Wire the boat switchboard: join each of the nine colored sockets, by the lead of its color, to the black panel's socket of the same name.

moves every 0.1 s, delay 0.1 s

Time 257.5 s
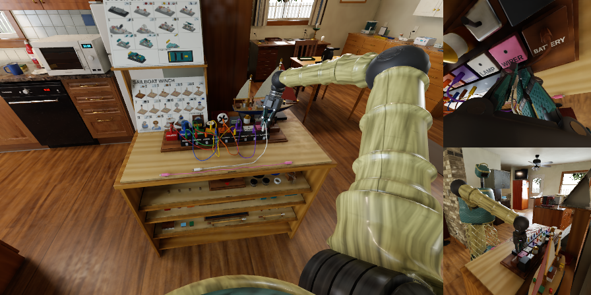C540 R558632458478593472580501439011e606536366 E471539

hold
hold
hold
R499504499
R499506499
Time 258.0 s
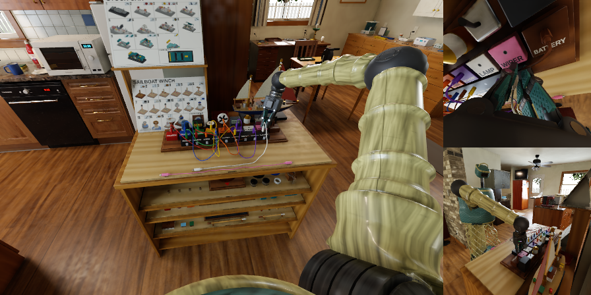C540 R558633458478593472580501439011e606537367 E471539

R499507500503500498500
R499506500505500497500
R499506500506501496500
R499505500507501495500
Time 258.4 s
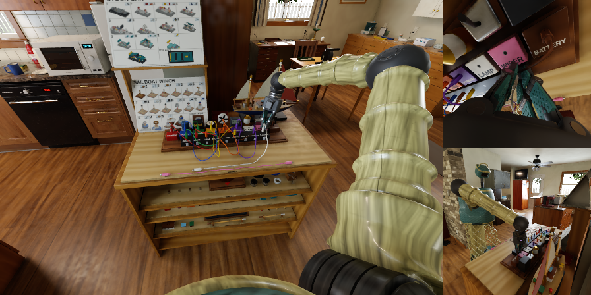C540 R558634458481595477580501439011e607535366 E471539

hold
R499503500
hold
hold
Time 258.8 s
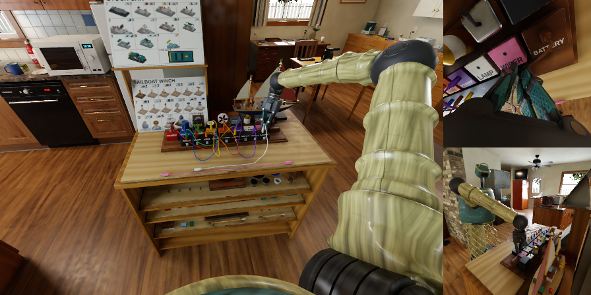C540 R558634458483597480579501439011e607533365 E471539

R499500500
R499498500
R499497500
hold
hold
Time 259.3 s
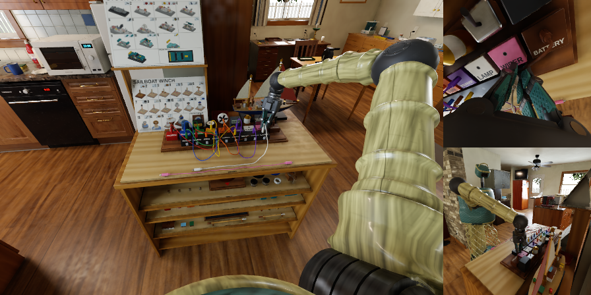C540 R558633458484597480579501439011e607533364 E471539

R499498500501500500510
R499499500501500500508
hold
R500498500
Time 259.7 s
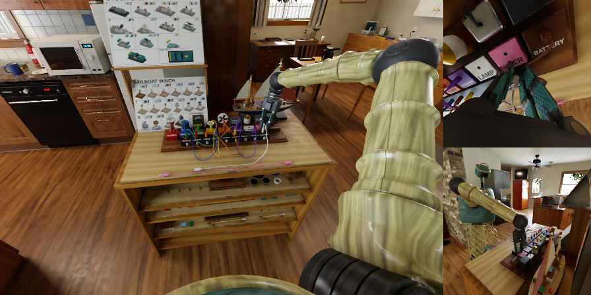C540 R558633458484597481579501439019e607532364 E471539

R502490502
R503479503
R504466505
R505459506499501499500
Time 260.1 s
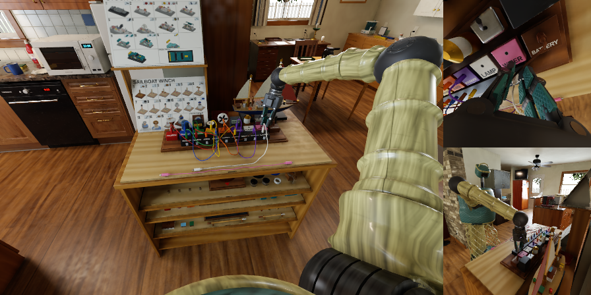C540 R559625459484597481579502439019e607530363 E471539

R502463504496507497500
R498473500493512495500
R495482497492515495500
R495488495491516495500
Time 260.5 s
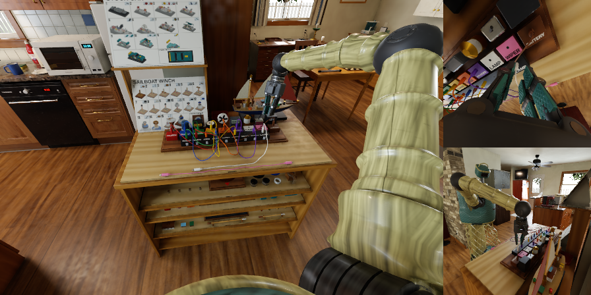C540 R560613461486596477571494430019e604525363 E471539

R494491493491516494500e486496505
R491492492491515494500
R489493491491515494500
R489493491491516494500
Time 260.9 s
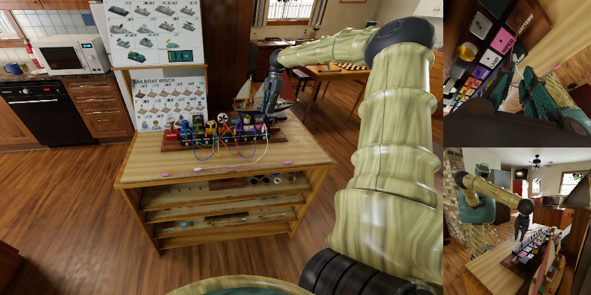C540 R557609458487594468552479417019e598523364 E471539

R488495489492516495500
R486495488492516495500
R486496487491516495500
R484496486491515495500
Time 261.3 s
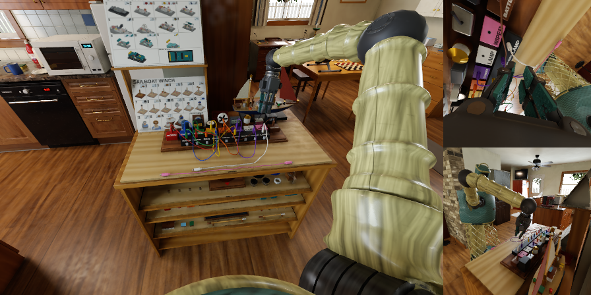C540 R551607453485590458525463411019e591519366 E471539

R483497485491515495500
R483498485492516494503
R482499484492516494500
R480499483491516495500
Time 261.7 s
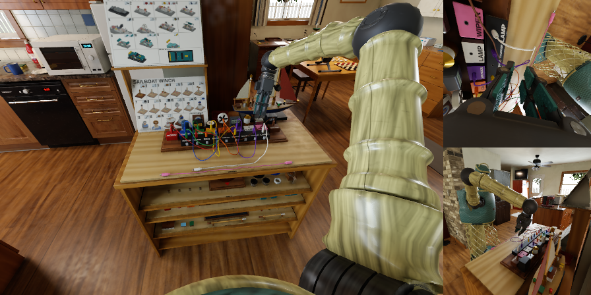C540 R543607446482586452500451413022e587516366 E471539

R480500482491516495503
R480500482491515495505
R479500482491515495500
R479502482492516495503
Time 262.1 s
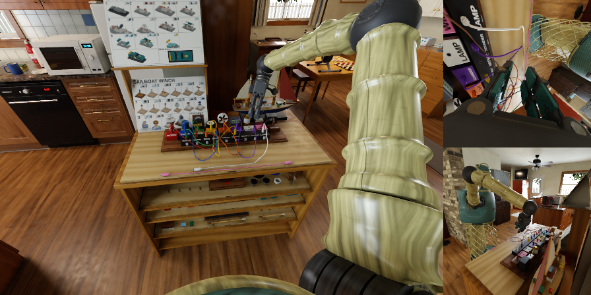C540 R535607439476580446476441423027e584513365 E471539

R478503481492516495500
R478502481491516495503
R478503481491516495500
R477504481492516495500
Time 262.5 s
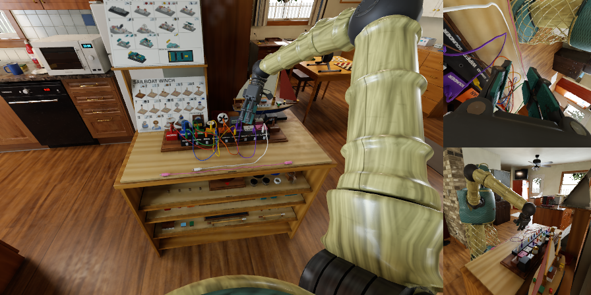C540 R526609432470576443457435437033e582510364 E471539

R477503480492515495500
R477503480491516495505
R477505481491516495500
R477506481492516495503
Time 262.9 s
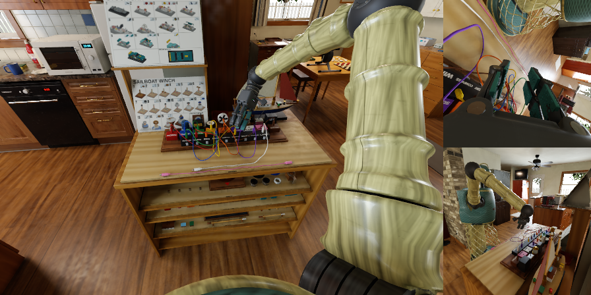C540 R517611424462572442439433458038e579506363 E471539

R477506480492516495500
R477505480492516495500
R477506481491516495500
R478506482491515495505
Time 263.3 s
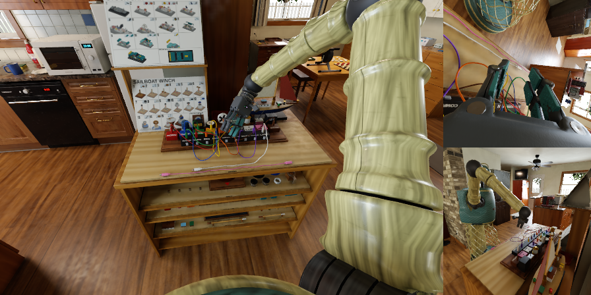C540 R506614414452567444425435486041e575502361 E471539

R479507482492515494500
R479507483492516494500
R479507483492516495500
R479507483492516495500
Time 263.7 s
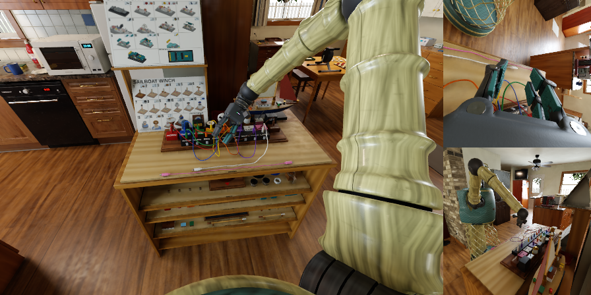C540 R497617407445565447420442512046e571498359 E471539

R480508484491516495500
R481508484491516495500
R482508485492516495500
R483507486492515495500
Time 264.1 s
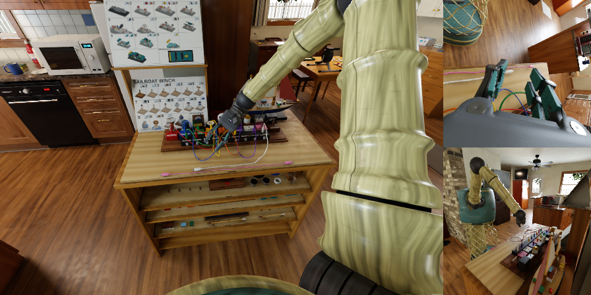C540 R488621400438563453422451538046e567496358 E471539

R484507487492515495500
R484508488492516494500
R485508489492516494500
R486507489492516495500
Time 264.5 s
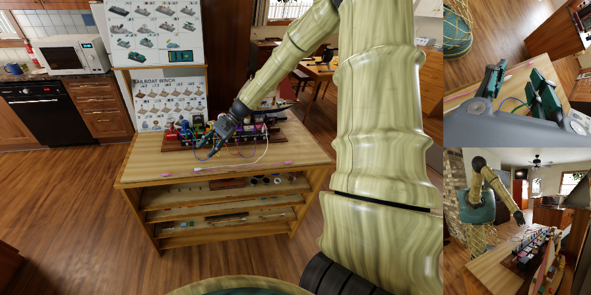C540 R482624396434563460428462558046e563494357 E471539

R487508490492516495500
R489508492492516495500
R490509493492515495500
R490509494493513495500
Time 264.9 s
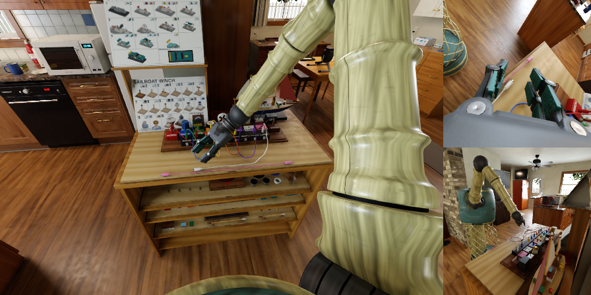C540 R477628392430564468442476578046e560492356 E471539

R491509495494510496500
R493508496496508498500
R497505498498505499500
hold
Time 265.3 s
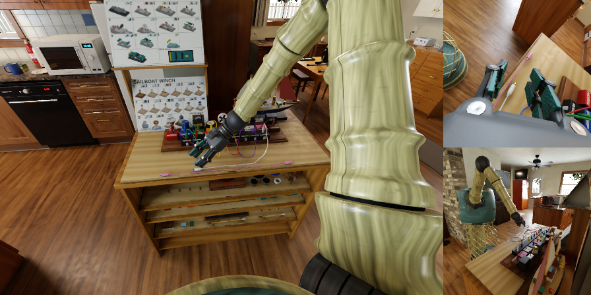C540 R474632390429565474454485587046e557492357 E471539

hold
hold
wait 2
R500500500
hold
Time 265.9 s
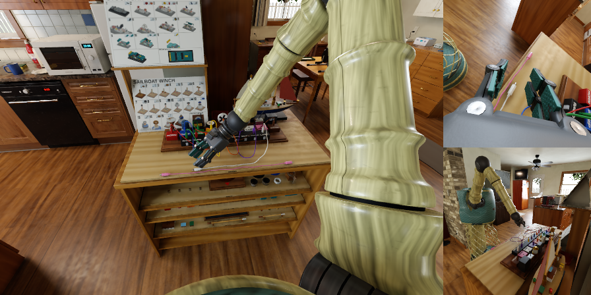C540 R474632390429565474454485587046e557492357 E471539

R500500500
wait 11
R500502501499501502486
R501505502497503504471
R502508503494506506500
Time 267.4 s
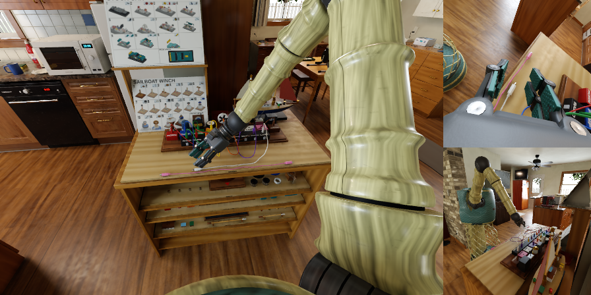C540 R474633391427563474456485589028e560495359 E471539

R502510504492508508500
R502511504491509509500
R502512505491510510500
R502512505491510510500e531534515
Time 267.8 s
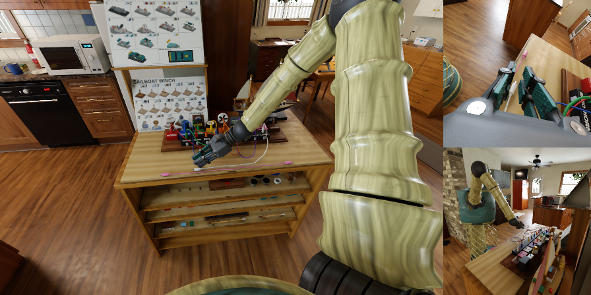C540 R475638393416549477469492595017e572507365 E471539

R503511505491509510500e528533513
R502511503493507508500e523529510
R500511502495505506500e516524508
R499511501498503503500
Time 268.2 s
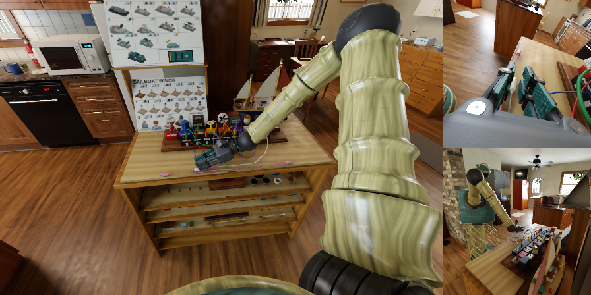C540 R475642394409538481479499598017e580517369 E471539

R498512500499502501500
R498507499
hold
hold
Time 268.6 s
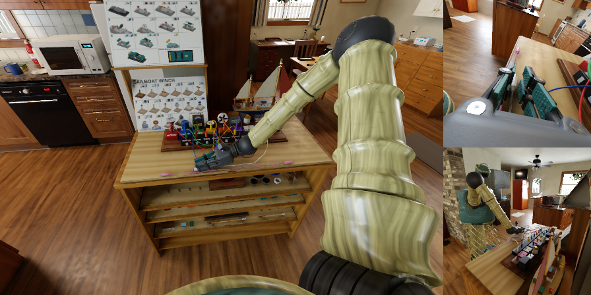C540 R475645395408535483482501598017e582523372 E471539

hold
R499503499501500499483
hold
hold
R499503500500500500500
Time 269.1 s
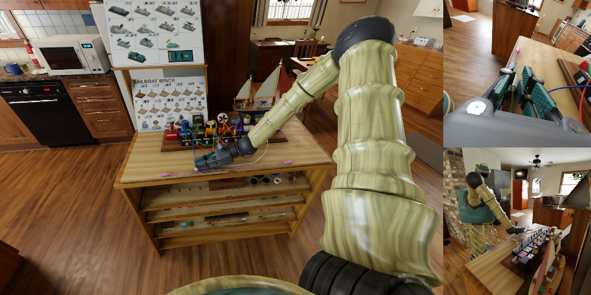C540 R475645394408535483482500598011e582522372 E471539

hold
hold
hold
hold
R500495499502500498500
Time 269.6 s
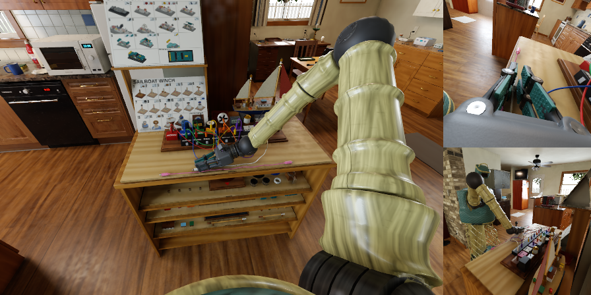C540 R475645394408535482482501598011e582523372 E471539

R502488497503499495500
R505484497505497491500
R509482499507495488500
R512480505508494485500
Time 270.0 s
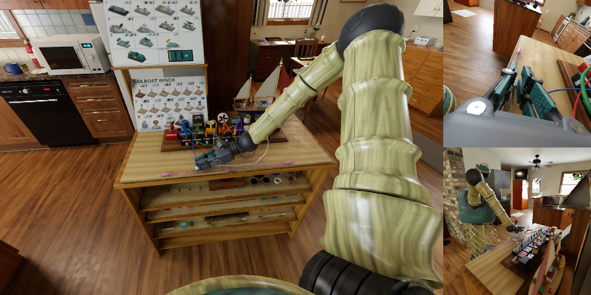C540 R477640393412544482479497598011e578510365 E471539

R516478512508494484500
R520475518509494484500
R522473522509494483500e451454470
R525471527509494483500e447458470
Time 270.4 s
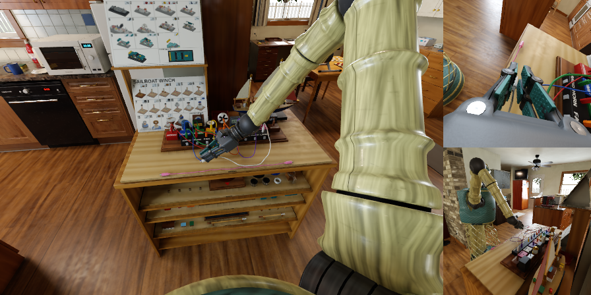C540 R485631399426564482469491595011e561490354 E471539

R525471530509494483500
R527471533509494483500
R529470536509494484500
R529471537509494484500
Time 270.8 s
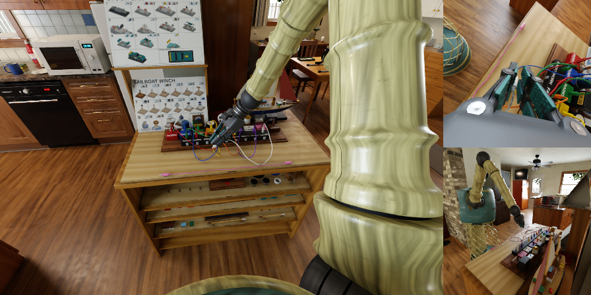C540 R497619413445582486459487590011e543478343 E471539

R529473538508494484500
R530475539509495484500
R530477540509495483500
R530479539509495483500
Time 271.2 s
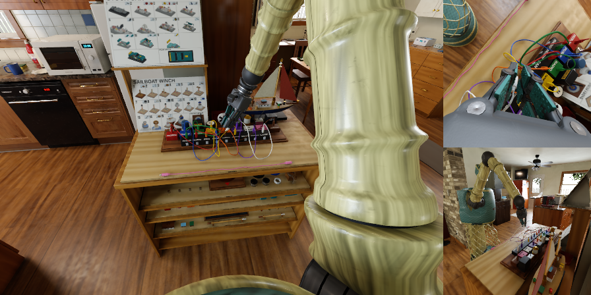C540 R510607429465594494448487585011e529477340 E471539

R529482539509494483500
R528486538510494483500
R526490536510494483500
R524496533510494483500
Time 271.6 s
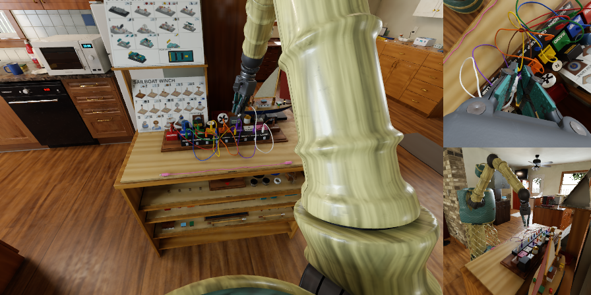C540 R522600446489599504438490578011e518480341 E471539

R521502530510495483500
R518509526509495484500
R516515522509494484500
R513524517508495485500
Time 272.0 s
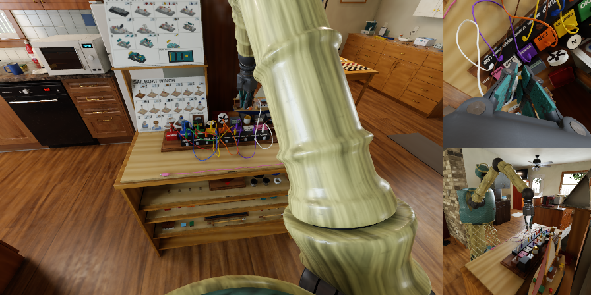C540 R530602458511598517430495572011e506487345 E471539

R508530511507496488500
R504530506505497492500
R502524503
R501514500501500499500
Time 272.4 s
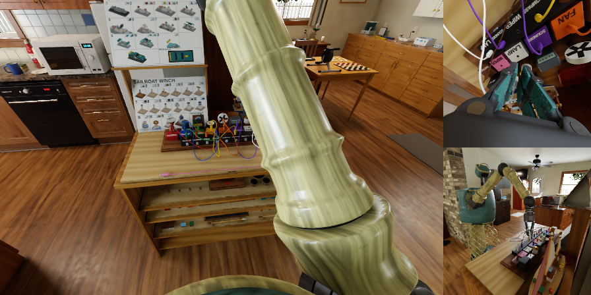C540 R534614462524594526426500567011e498495349 E471539

hold
hold
hold
hold
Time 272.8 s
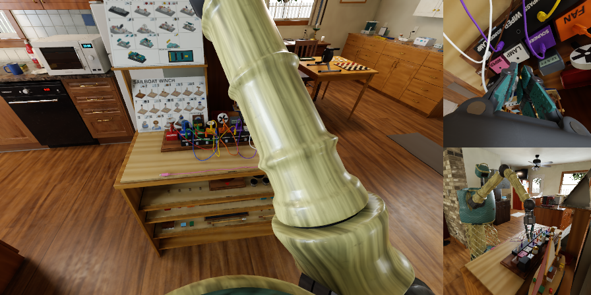C540 R534616462524593526426500568011e498496349 E471539

hold
hold
hold
hold
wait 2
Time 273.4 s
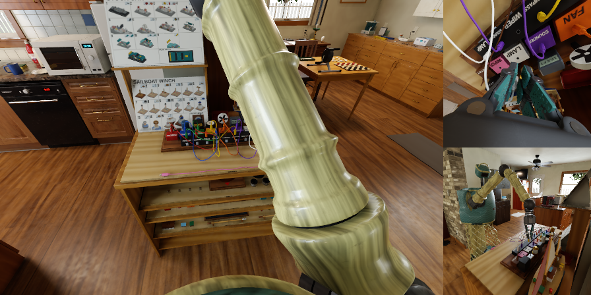C540 R534616462524593526426500568011e498496349 E471539

hold
hold
R500510499
R500521498499500500500
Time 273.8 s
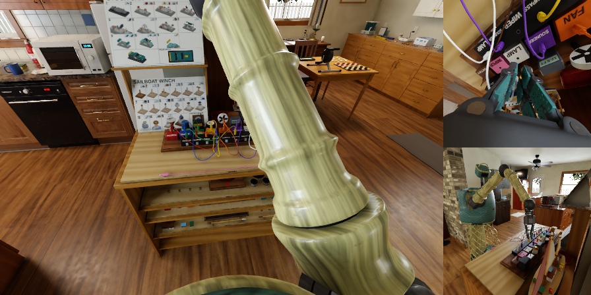C540 R534618462524594526426500568011e498497350 E471539

R499528498499500501500
R499529498
R500523498
R499516499
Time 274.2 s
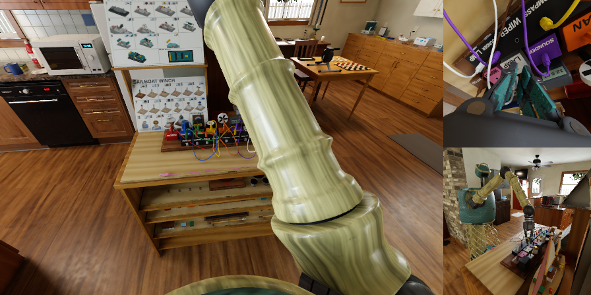C540 R534630461523594525426500568011e498501354 E471539

R499511499
R500509499
R500506500
hold
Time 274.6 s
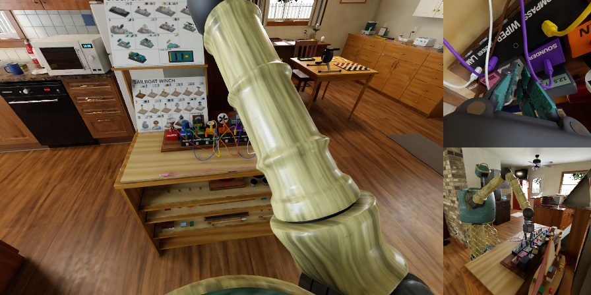C540 R534633461523594526426500568011e498503356 E471539

hold
hold
R500505500
R500507500499500501500
R500508500497500502500
